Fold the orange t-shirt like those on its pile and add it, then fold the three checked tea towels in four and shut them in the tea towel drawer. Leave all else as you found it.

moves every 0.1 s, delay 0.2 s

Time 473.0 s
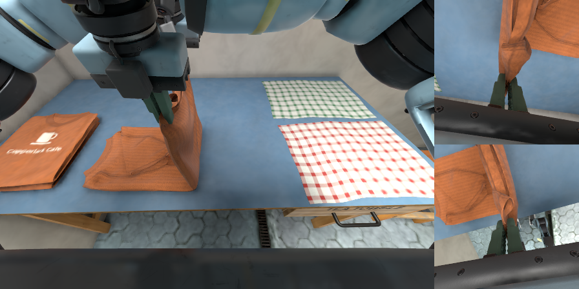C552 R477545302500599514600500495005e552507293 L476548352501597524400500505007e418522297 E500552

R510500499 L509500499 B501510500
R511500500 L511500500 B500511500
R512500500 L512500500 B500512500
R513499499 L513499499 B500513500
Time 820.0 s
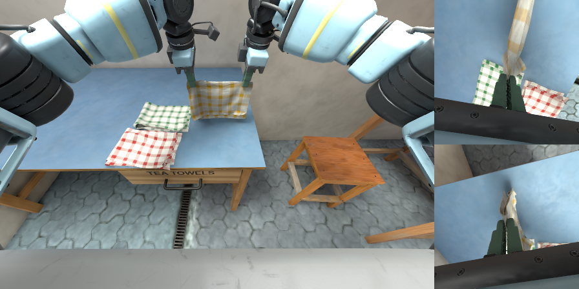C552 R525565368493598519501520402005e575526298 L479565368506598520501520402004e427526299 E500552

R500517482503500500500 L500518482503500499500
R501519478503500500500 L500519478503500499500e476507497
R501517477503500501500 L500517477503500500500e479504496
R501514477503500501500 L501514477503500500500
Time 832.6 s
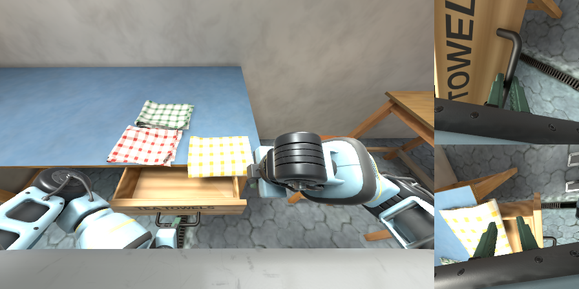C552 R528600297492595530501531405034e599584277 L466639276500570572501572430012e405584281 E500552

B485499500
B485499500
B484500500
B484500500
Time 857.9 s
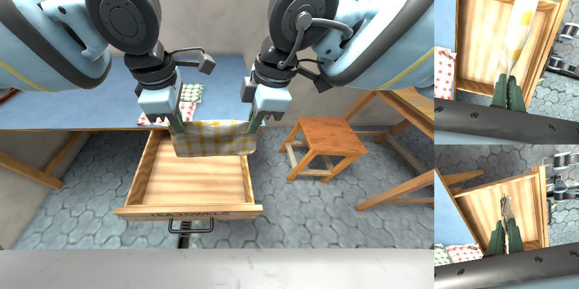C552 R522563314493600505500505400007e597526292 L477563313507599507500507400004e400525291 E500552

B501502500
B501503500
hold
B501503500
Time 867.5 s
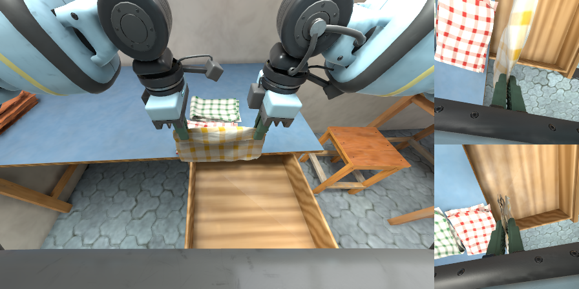C552 R526566308493600499500499400007e601528290 L481565308507600501501501400004e403526292 E500552

R514510478493499500500e516505491 L514511478492500500500
R513511479493499500500e513507493 L513511478492500500500
R511511479492500500500 L511511478492500500500
R509512478492500500500 L509512477493499500500
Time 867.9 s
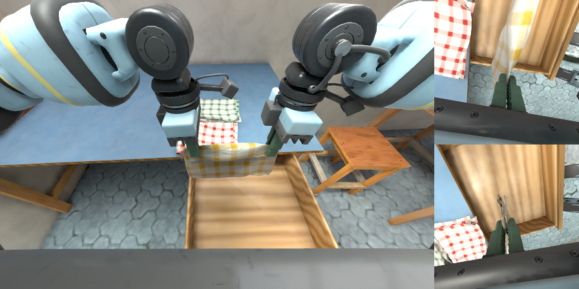C552 R532570299493599490502490401007e608528286 L487570298507599490502490401004e408528295 E500552

R508512478493499500500 L507513477493499500500
R507513478494499499500 L506513477493500499500
R506513478494500499500 L506514477493500499500
R505514478493500500500e508502494 L505515477494499500500
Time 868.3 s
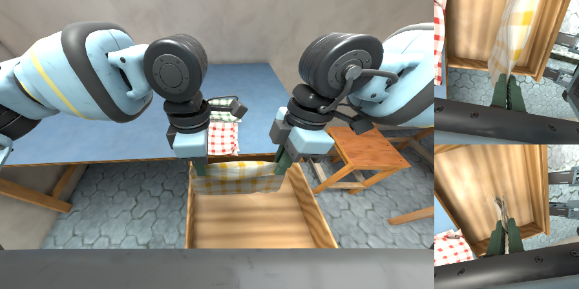C552 R536575289493598479502479402007e613531283 L491575288507598480502479402004e411533296 E500552

R506515478493499500500e509498493 L505515477494499500500
R506515478494499500500e506498494 L505515476494500500500
R504516478494499500500e504501496 L505516476493500500500
R504517479494499499500e505503497 L504517477493499500500
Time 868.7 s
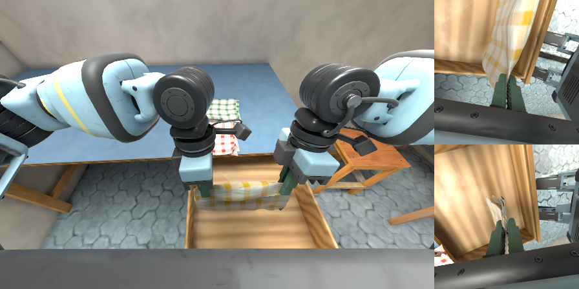C552 R539581280494595470503470405007e616533280 L493581278508595471503471404004e413538297 E500552

R504517479494500499500e504503497 L503517478494499499500
R503517480494500500500e504506497 L502517479494500499500
R502518482494499500500e503509499 L502519481494500500500
R502520482494499500500e501511500 L501520482494499500500
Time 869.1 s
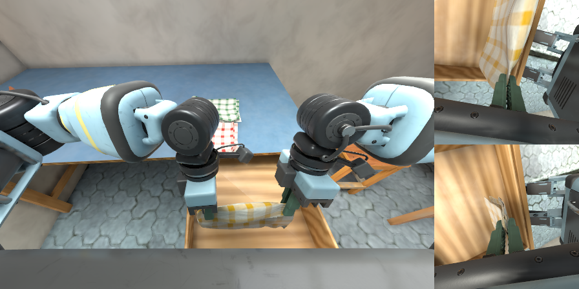C552 R540589271495592462503462407007e618534279 L495589269509592463503462407004e414544298 E500552

R502520483496500500500e499503500 L501519483496499500500
R502521484497500499500e500496501 L501521483497500500500
R501523485e495494504 L501523484
R501524486499500500500e494494504 L500524486498500500500
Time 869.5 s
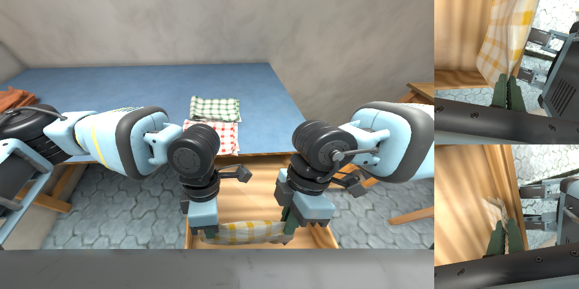C552 R541597263495589455504456410007e619536278 L496597261509589456504456410004e415551297 E500552

R501524488499500500500e495500504 L500524489
R501524493498500500500e496507504 L500524492499500500500
R500525500e495511505 L500525499
R500524508 L499524508
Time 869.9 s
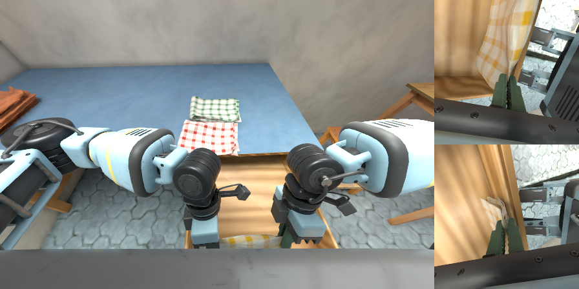C552 R541607257495588454504454411007e617535280 L496607255509588454504454412004e416558296 E500552

R499521514 L498521515
R499517519 L498517519
R499513522 L499513523
R499510525 L499511525e498499500
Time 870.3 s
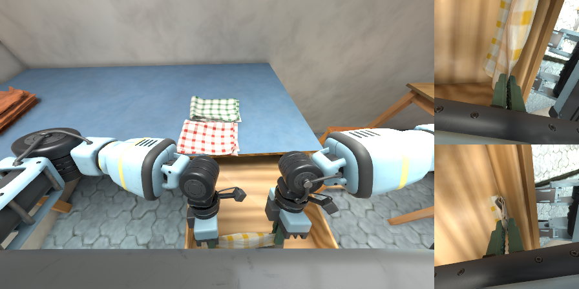C552 R541617261495588452504453412007e615540282 L495617259509588454504453412004e415563294 E500552

R499511525 L498511525e499499500
R499513524 L498512524e500501500
R499514523 L499514522
R499515522 L499515522
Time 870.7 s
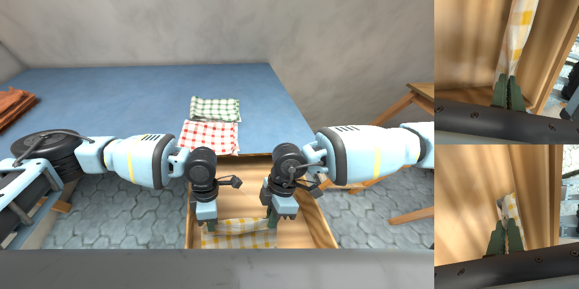C552 R540622272495588452504452412007e612542284 L495622270509588454504453412004e414564294 E500552

R499516521 L499516521
R499517520501500500500 L498517520
R499518520 L499518519
R499518519 L499519519
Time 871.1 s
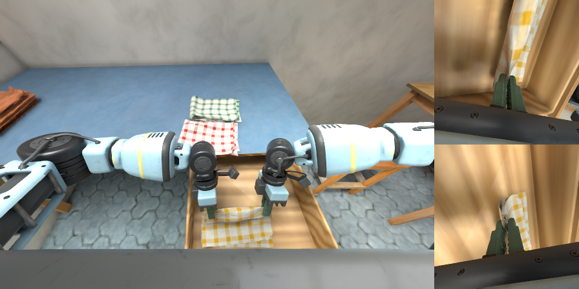C552 R540629281495588452504452412007e608546286 L495628279509588454504453412004e415566293 E500552

R499519518 L499519519
R499518518 L499518518
R499514515 L499513515
R499508511 L499509511
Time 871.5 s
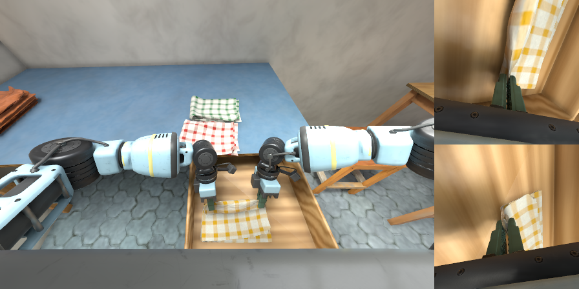C552 R540637289495588453504453412007e604551288 L494636287509588453504453412004e417569293 E500552

R500504507e496499502 L499507505
R500502503 L500503502
hold
hold
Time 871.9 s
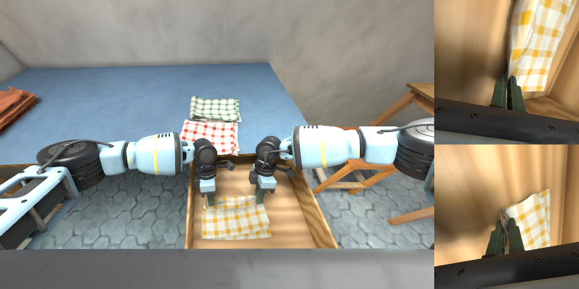C552 R539640293495588452504453412008e601553290 L494639291509588453504452412005e419571293 E500552

R501497495501500500518 L500498496501500500521
R501493491501500500527 L499495492502500500530
R501493491502500500500 L500494491503500500500
R501494494504500500520 L500494494504500500525e497492502
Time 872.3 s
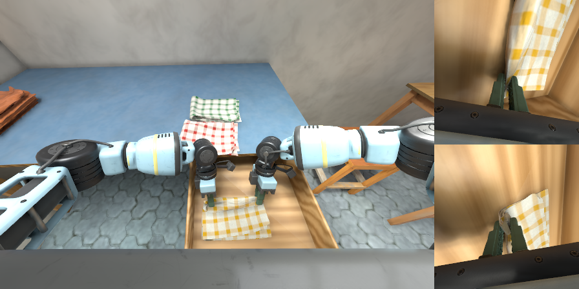C552 R539639292495588453504453412021e601552290 L494639290509588453504453412016e419571292 E500552

R501494496505500500500 L501494496505500500500
R500494498506500501504 L501494498506500500504
R500495500507500501500 L500494501507500501500
R500495504508500500503 L499494504508500501503
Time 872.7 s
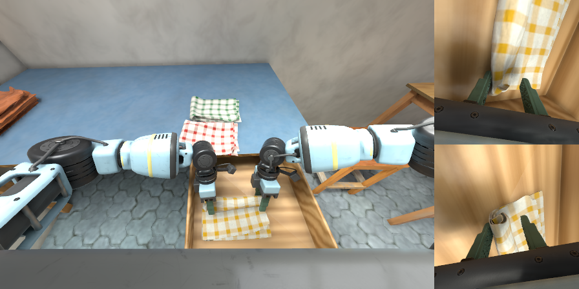C552 R540636289495591458504458409052e604550289 L494637287509591459504459409052e417568293 E500552

R500495507508500500500 L500495506508500500500
R499495507508500501500 L500496508508500500500
R499496507508500501500 L500496507508500500500
R500496507508500500500 L500495506508500500500
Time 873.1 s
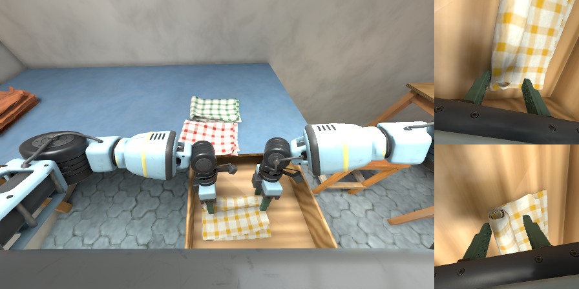C552 R540634291494595469504469405055e606547288 L494634289509595470504470405055e416565294 E500552

R500496506508500500500 L500495506508500501500
R500495505508500500500 L500495506508500501500
R500496504506500500500 L500497504506500500500
R500497503504500500500 L499498503504500500500
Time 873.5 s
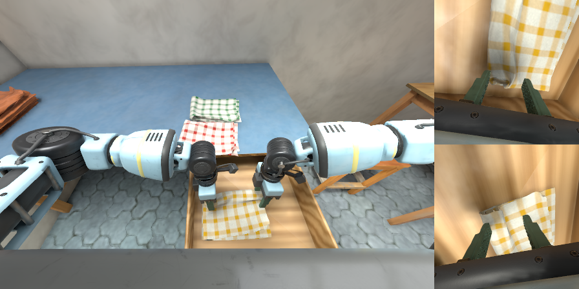C552 R539632294494598481504481402055e608544287 L494632292508598482505481402055e415563295 E500552

hold
R500500500501500500500
hold
hold
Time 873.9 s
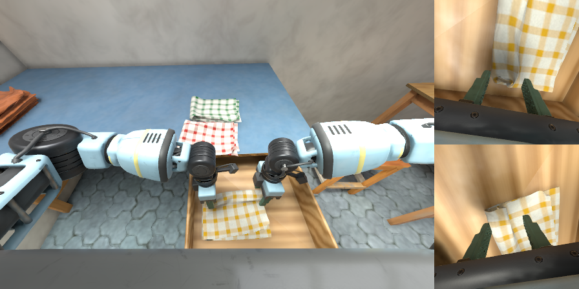C552 R539631295494599486504486401055e609543286 L494632293508599487505487401055e415561295 E500552

hold
hold
R499501501503500500500 L501500498503501500500
R498501501506500501497 L501500496506501500496
R497501500508500501500e504505497 L501500495509500500500e502495502
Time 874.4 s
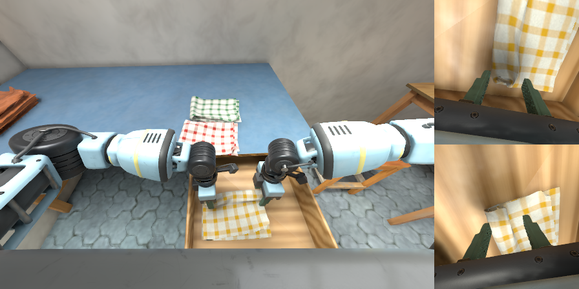C552 R539631295494599487504487401055e609543286 L494632293508599487505487401055e415561295 E500552

R496502500509500501497e512529489 L501501494510500500500
R496503501510500501500e518553479 L501501494511500501500
R498504502512500501497e515559474 L502501496512500501495
R499505502512500501500e510548476 L501502497512500500500
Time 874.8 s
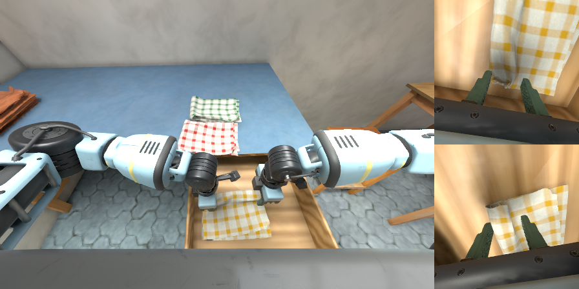C552 R538632295493600499505499400049e611548284 L494632291507600500504500400051e416560295 E500552

R499506502512501501496e506538478 L500503498511500500497
R500509501511501500500e504531481 L500507499510500501500
R500512501510500500500e502526483 L501511501510500501500
R500510502507500500500e501518488 L499510502507500500500
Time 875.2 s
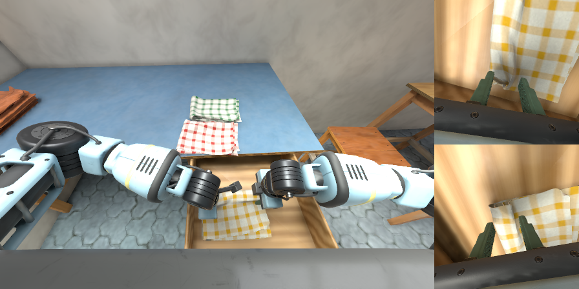C552 R537634296492598517504517402042e616569274 L495633290506598518504517402043e418561296 E500552

R499505504504500501500e500510493 L499504505504500500500
R499501508e499506497 L499501510
R499500512e497505499 L500500515
R499500514 L500500517
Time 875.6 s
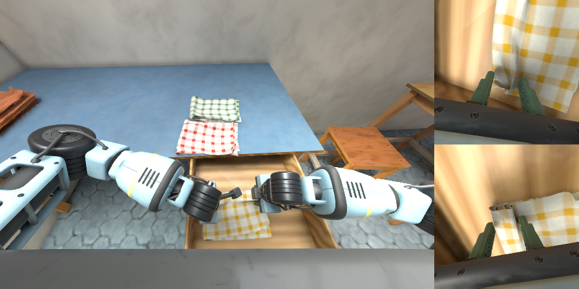C552 R537637298491596525504526403042e617577269 L494636291506596526504526404043e420563296 E500552

R499500514 L499500517
R499500513 L499500516
R499499513 L499499516
R500499512 L499499515
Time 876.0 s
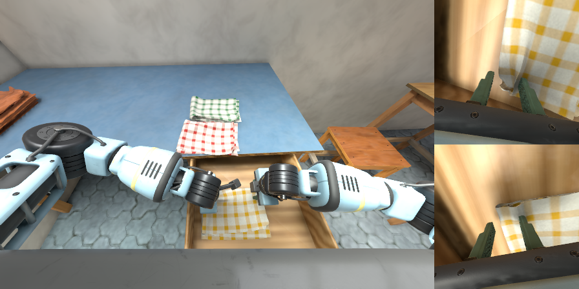C552 R537637303491596525504525403042e615578269 L494636298506596526504526404043e419561296 E500552

R500499510 L499498514
R500496507 L499496510
R499493504 L500494506
R499489502 L500491504
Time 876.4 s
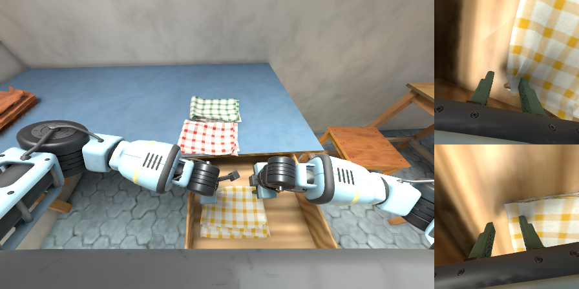C552 R537637308491596525504525403042e614577271 L494635304506596526504526404043e418560296 E500552

R500486502 L500488502499500500500
R500485501499500500500 L500486500
R500486499498500499500 L500487500498500500500
R500486499497500500500 L500488499497500500500e499489502
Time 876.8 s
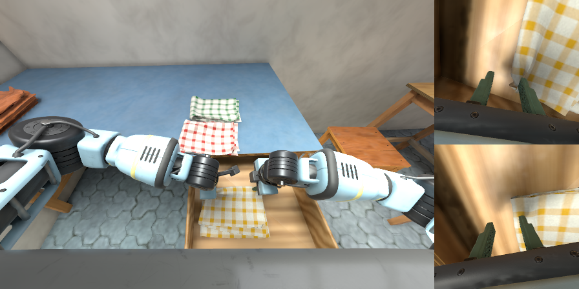C552 R537632309491596525504526403042e614576272 L494631306506597525504525403043e417558296 E500552

R500486499497500500500 L500488498497500500500
R500489499498500500500 L501490498
R500492499e500493504 L500493499499500500500
R500496500499500500500 L500496499499500500500
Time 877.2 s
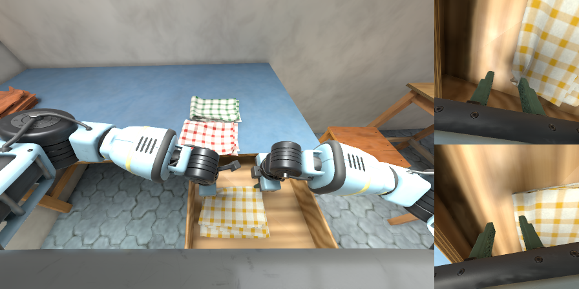C552 R537626309491597521504522403042e614573273 L494626305506597522504522403043e416553297 E500552

hold
hold
hold
R499500490499500499497 L499500493499500500497
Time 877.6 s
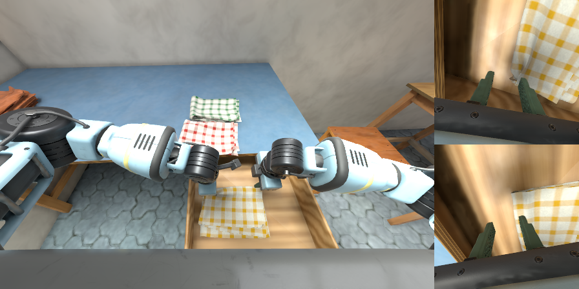C552 R537624309491598520504521402042e614571274 L494624305506598521504521402043e416552297 E500552

R498501479497500499495 L498501484497500500494
R497503469496500499500 L497503477496500501500
R497506465495500498497 L497505473495499501497
R497509467494500498500 L497508473494499501500
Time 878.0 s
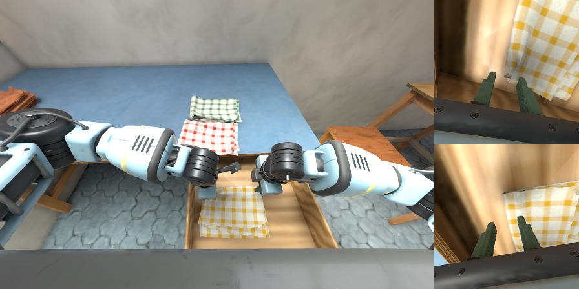C552 R536625303492598518504518402037e614572274 L493624300506598519504518402037e416553297 E500552

R497511470494500498496 L497510476494500501497
R498512475494500498500e495517492 L498512481494500501500
R499514480494501499500e495519490 L499513484494500501500
R500518486494501499500 L500517487494500501500
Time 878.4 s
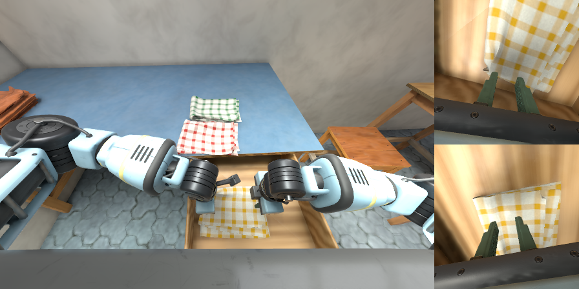C552 R535628289495599510505510401030e613576272 L492628290504599511504510401031e416557296 E500552

R500521490495500499500 L500522490494500500500e502511498
R500519494496500499500 L500521494496500500500
R500515497497500500500 L500516496497500500500
R500509497 L500509496
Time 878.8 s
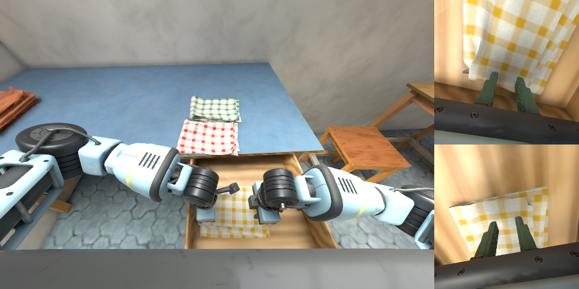C552 R535636283497600502504502400030e612583269 L492636285503600502504502400031e417561295 E500552

R500503497 L500504496
R500500496 L500501494
R500500495 L501500492
R500500494 L501500491
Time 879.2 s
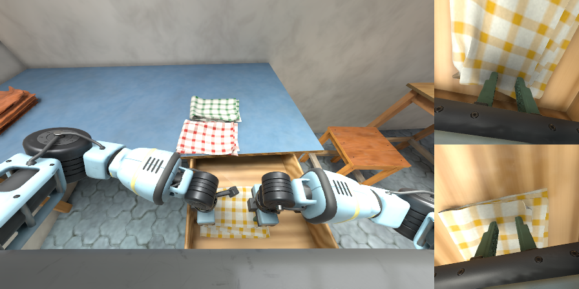C552 R535639282497600500504500400030e611584268 L492639283503600500504500400031e417564295 E500552

R501500494 L501500491
R501500493 L500500492
R500500493 L500500491
R500500493e500505495 L500500491
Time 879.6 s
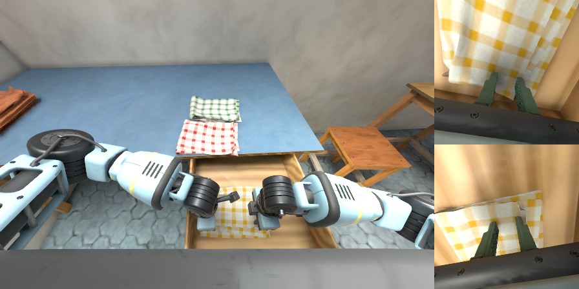C552 R535639280497600500504500400030e612585267 L492639279503600500504500400031e418565295 E500552

R500500494e500506493 L501500492
R501500495e500505494 L501500493
R500499497e500504497 L500499495
R500495498e500503498 L500495496
